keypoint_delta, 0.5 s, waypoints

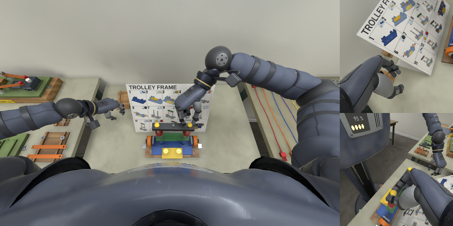R 70 397 159, 14 87 -48, -97 1 -25, 6, tips 15 31 124, 16 58 125, 7 45 63, -10 43 56, -22 41 51. L -270 549 266, 0 100 -1, -64 0 -76, 28, tips 15 -26 124, 24 -69 126, 7 -68 125, -10 -40 66, -21 -39 60. Base. Head 0 63. Camera 691, 0 89 45, 100 0 0

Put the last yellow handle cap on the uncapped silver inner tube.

R500502501504500499495500497t500498500i500502500r500500500l501499500 L500500500497500497503500503t500500500i500499500m500500500r500500500l500500500 B500500500
